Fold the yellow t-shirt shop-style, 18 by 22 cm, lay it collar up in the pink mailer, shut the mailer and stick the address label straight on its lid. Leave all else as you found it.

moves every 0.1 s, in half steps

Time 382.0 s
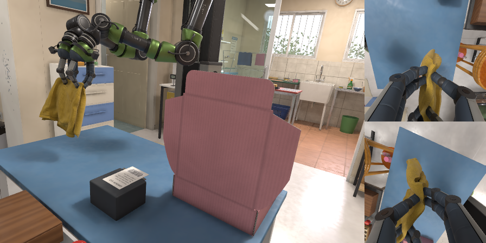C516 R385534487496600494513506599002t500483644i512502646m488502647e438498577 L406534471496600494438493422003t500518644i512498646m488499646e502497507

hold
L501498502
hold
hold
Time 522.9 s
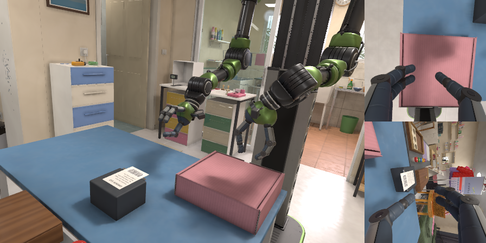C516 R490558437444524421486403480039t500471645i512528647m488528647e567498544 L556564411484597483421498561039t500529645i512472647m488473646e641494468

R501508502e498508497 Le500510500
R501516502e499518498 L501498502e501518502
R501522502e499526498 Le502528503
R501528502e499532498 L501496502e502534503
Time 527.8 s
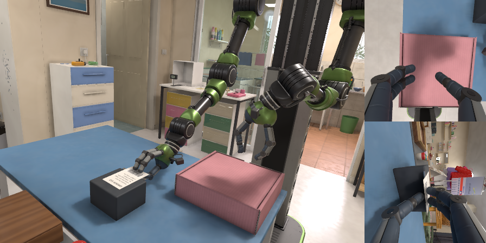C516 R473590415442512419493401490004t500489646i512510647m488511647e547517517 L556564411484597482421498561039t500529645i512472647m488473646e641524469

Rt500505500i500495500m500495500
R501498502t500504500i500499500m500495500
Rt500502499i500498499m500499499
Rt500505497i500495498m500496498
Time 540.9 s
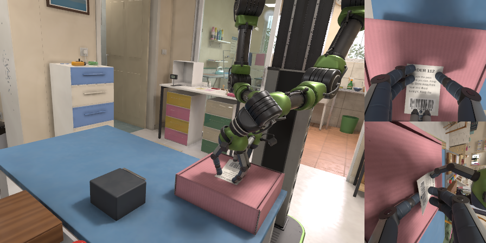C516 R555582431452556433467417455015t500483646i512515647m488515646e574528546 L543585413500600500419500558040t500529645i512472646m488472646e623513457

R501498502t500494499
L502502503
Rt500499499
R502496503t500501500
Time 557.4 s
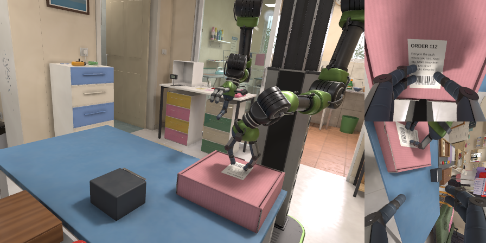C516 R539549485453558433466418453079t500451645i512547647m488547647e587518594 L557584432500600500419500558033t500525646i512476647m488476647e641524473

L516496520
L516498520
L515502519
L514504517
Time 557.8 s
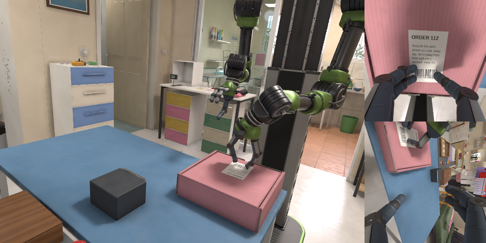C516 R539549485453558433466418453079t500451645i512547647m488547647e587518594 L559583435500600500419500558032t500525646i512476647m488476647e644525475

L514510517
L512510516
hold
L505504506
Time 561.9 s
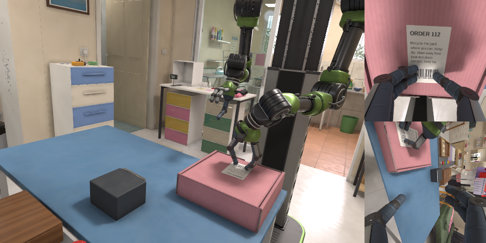C516 R539549485453558433466418453079t500451645i512547647m488547647e587518594 L559586436500600500419500558031t500524645i512477646m488476646e644526476

L498502494t500504501i500494502m500496501
L498504494t500503501i500494502
L498504494t500503501m500498501
L499504496i500495501
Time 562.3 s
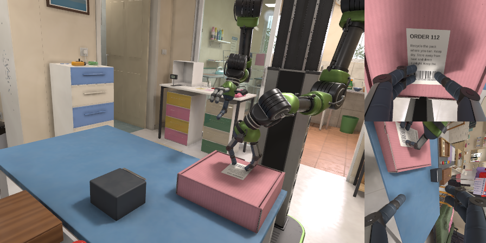C516 R539549485453558433466418453079t500451645i512547647m488547647e587518594 L559586435500600500419500558036t500527645i512475647m488474647e643525475

L499504496i500495501
Li500495501m500499500
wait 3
L500504497
L499504496i500497501
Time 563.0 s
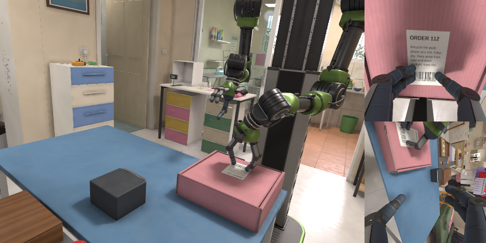C516 R539549485453558433466418453079t500451645i512547647m488547647e587518594 L558586435500600500419500558037t500528646i512473647m488473647e643525474

L497506492
L495506491t500500501m500501500
L493506488t500499500i500498501
L493506485
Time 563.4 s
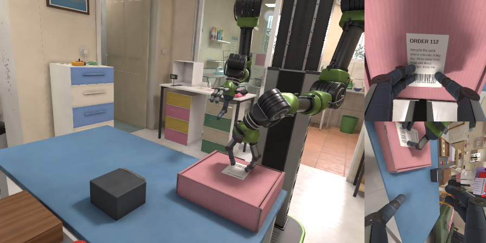C516 R539549485453558433466418453079t500451645i512547647m488547647e587518594 L557586434500600500419500558037t500527646i512472647m488474647e641525473

L492506483i500499501
L492506483
L491506482i500499501
L491506482i500499501
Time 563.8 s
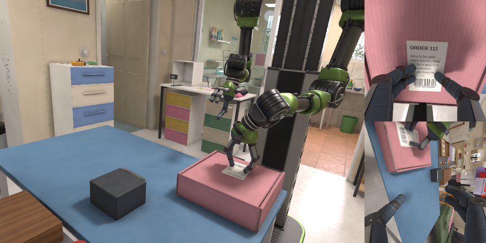C516 R539549485453558433466418453079t500451645i512547647m488547647e587518594 L556586431500600500419500558036t500527646i512473647m488474647e639524471

L491506482t500501500i500499501
L492506483
L491506482i500499501
L491506482
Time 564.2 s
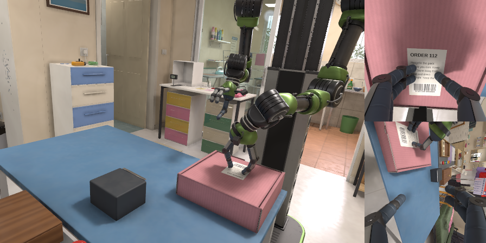C516 R539549485453558433466418453079t500451645i512547647m488547647e587518594 L554586428500600500419500558036t500527645i512474647m488474647e637522469

L491506482
L491506482
L492506483
L492506483
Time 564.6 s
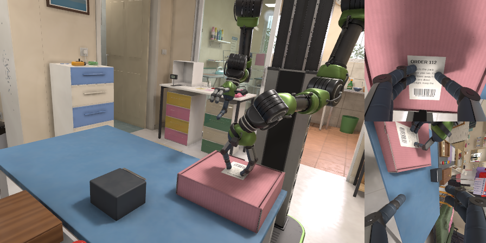C516 R539549485453558433466418453079t500451645i512547647m488547647e587518594 L552586425500600500419500558036t500527645i512475647m488474647e634521467

L490506485
L490506485i500497501
L493506485
L495506487m500500499
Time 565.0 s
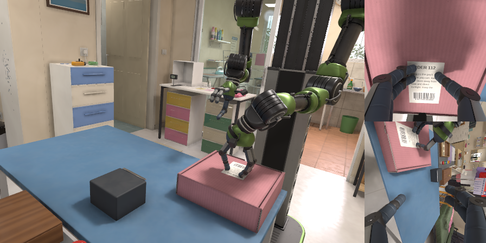C516 R539549485453558433466418453079t500451645i512547647m488547647e587518594 L550586423500600500419500558036t500527645i512475647m488474647e632520465

L496506488
L497506490t500499500
hold
Lm500500501
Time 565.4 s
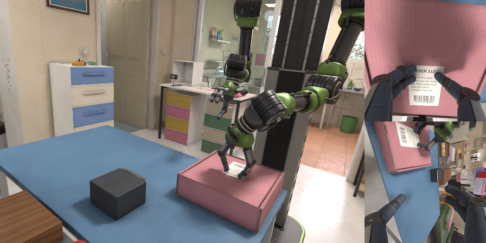C516 R539549485453558433466418453079t500451645i512547647m488547647e587518594 L549586421500600500419500558036t500527645i512475647m488474646e631519464

Li500497501
hold
L503506500
L501500502t500504501i500493501m500496500
L503498500t500515500i500482500m500486499
L503496500t500527499i500471499m500476499
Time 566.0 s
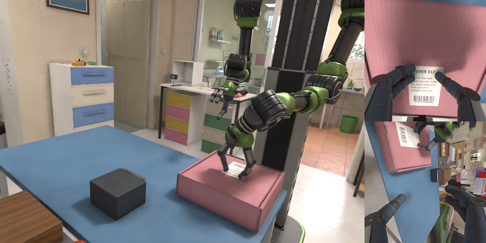C516 R539549485453558433466418453079t500451645i512547647m488547647e587518594 L549585421500600500419500558044t500531646i512469647m488470647e631519464

L506490501t500528498i500471498m500481500
L504480502t500512499i500482498m500489500
L506472501t500500501i500499500m500497500
L507468502t500495501i500507501
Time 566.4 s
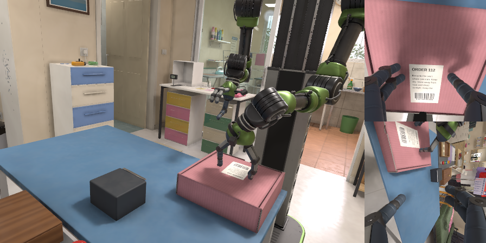C516 R539549485453558433466418453079t500451645i512547647m488547647e587518594 L550583421500600500419500558088t500553645i512444646m488452647e631519464

L511462501497502502500i500508501
L517456502493502508500t500498500
L528450501490504513500
L543448499487504515500
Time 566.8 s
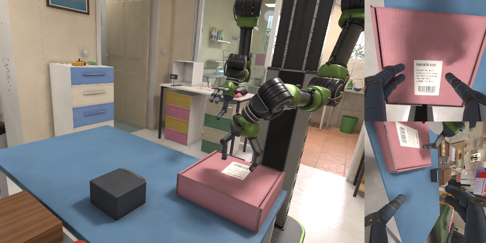C516 R539549485453558433466418453079t500451645i512547647m488547647e587518594 L552576421496600497419499559080t500549646i512451647m488452647e635521467

L557446498485506517500i500501500
L567446498485506517500
L573446499485506517500
L576448499485506517500
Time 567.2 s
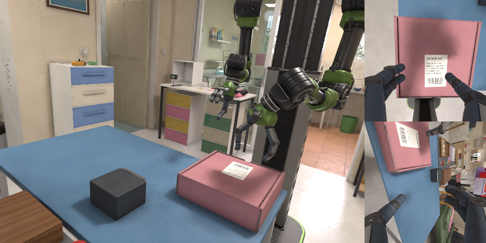C516 R539549485453558433466418453079t500451645i512547647m488547647e587518594 L562566420486598488422496562080t500549646i512452647m488452647e647526474

L574452500485506514500
L571454500484506512500
L568458503486508511500
L566460504485508510500
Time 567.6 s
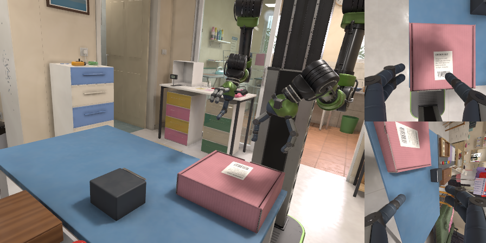C516 R539549485453558433466418453079t500451645i512547647m488547647e587518594 L575558420477595480425495565080t500549646i512452647m488452647e656528482

L566464507486510508500
L567464508486510508500
L565468508486510508500
L560472509488508507500
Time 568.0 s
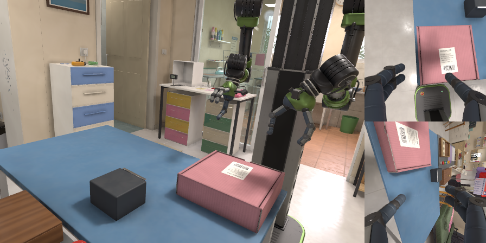C516 R539549485453558433466418453079t500451645i512547647m488547647e587518594 L586552421470592474429497570080t500549646i512452647m488452647e663529489

L555478508489506506500
L547482509491506505500
L538486506491506505500
L529488505
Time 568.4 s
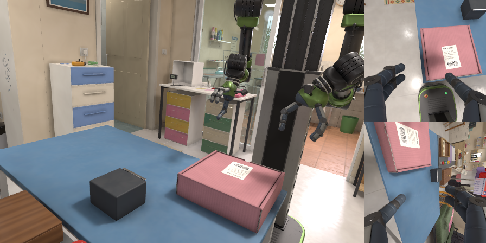C516 R539549485453558433466418453079t500451645i512547647m488547647e587518594 L594548422466589469432499573080t500549646i512452647m488452647e667528496

L518492504496502501500
hold
hold
hold
hold
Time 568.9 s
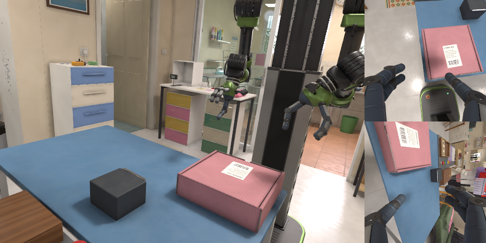C516 R539549485453558433466418453079t500451645i512547647m488547647e587518594 L597547422465588468432500574080t500549646i512452647m488452647e668528497

hold
hold
L502500499
hold
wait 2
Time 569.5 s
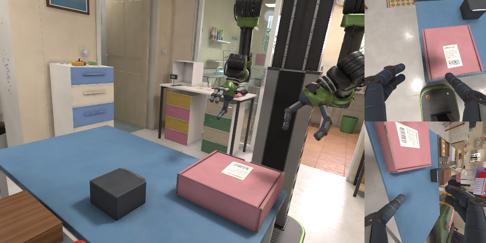C516 R539549485453558433466418453079t500451645i512547647m488547647e587518594 L597547422465588468432500574080t500549646i512452647m488452647e668528497

hold
hold
hold
hold
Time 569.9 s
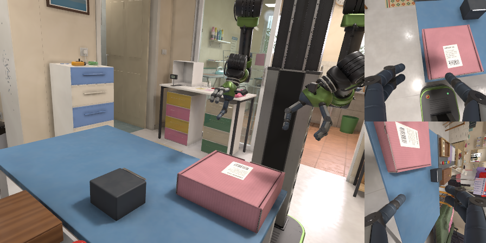C516 R539549485453558433466418453079t500451645i512547647m488547647e587518594 L597547422465588468432500574080t500549646i512452647m488452647e668528497

hold
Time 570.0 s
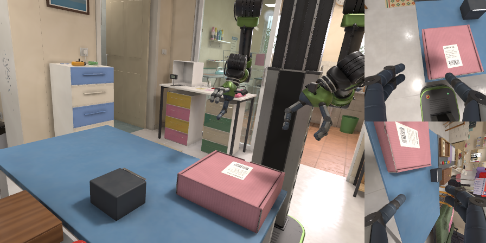C516 R539549485453558433466418453079t500451645i512547647m488547647e587518594 L597547422465588468432500574080t500549646i512452647m488452647e668528497

hold
hold
hold
hold
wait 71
done
